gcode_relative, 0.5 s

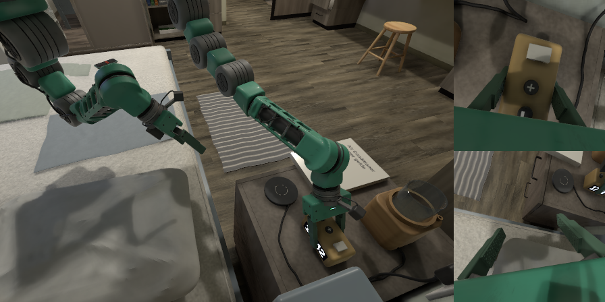R 370 5 226, 26 49 -83, 93 11 36, 104. L 779 181 87, 48 -16 -86, -31 -95 0, 70. Base. Camera 802 -166 681, -56 39 -73, 58 81 -1

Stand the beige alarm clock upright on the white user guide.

T2 G91 G1 X-1.1 Y-0.1 Z2.9 A0.0 B0.0 C0.0 S64.2
